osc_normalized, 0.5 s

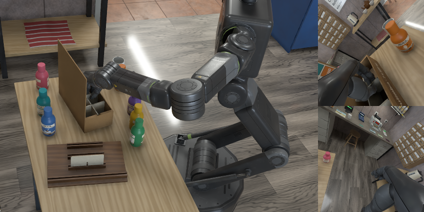R 517 -31 382, 0 0 -100, 100 0 0, 96, tips 15 -12 123, 21 106 124, 4 106 125, -13 107 122, -28 104 102. L 502 284 60, 18 1 -98, -55 83 -9, 2, tips 15 -37 124, 23 -55 126, 6 -54 125, -10 -41 56, -22 -41 51. Base. Camera 238 1414 1117, 1 -73 -68, -98 -14 14

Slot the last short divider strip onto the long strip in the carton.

[0.000, 0.000, 0.000, 0.000, 0.000, 0.000, -1.00, 0.000, 0.000, 0.000, 0.000, 0.000, 0.000, 0.000, 0.000, 0.000, 0.000, 0.000, 0.000, 0.000, 0.000, 0.000, -0.024, 0.015, 0.135, 0.000, 0.000, 0.000, 0.56, 0.002, 0.062, 0.002, 0.006, -0.059, -0.001, 0.001, -0.067, 0.001, 0.001, 0.008, 0.036, 0.001, 0.009, 0.029, 0.000, 0.000, 0.000]
